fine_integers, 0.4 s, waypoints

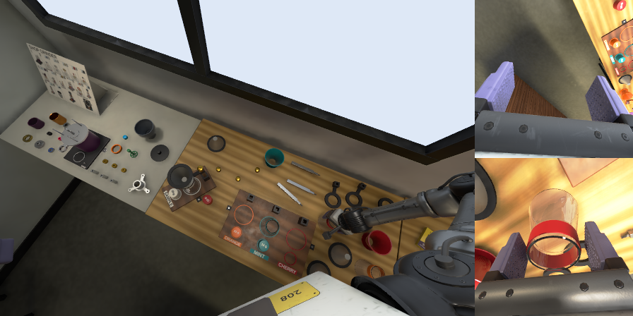R 90 -440 79, 0 0 -100, 92 39 0, 73. L 313 410 622, 0 0 -100, 0 -100 0, 94. Base. Head -20 69. Camera 213 -19 961, 34 -12 -93, -34 -94 0
9049,-44031,7935,-17345,-26128,-23,7331,31340,41021,62205,-31415,-6,9,9400,0,0,0,-3495,12000

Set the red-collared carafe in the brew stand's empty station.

9073,-44016,7978,-17320,-26250,-18,6731,31326,41021,62160,-31416,-6,7,9400,-3,-3,-1,-3475,12000
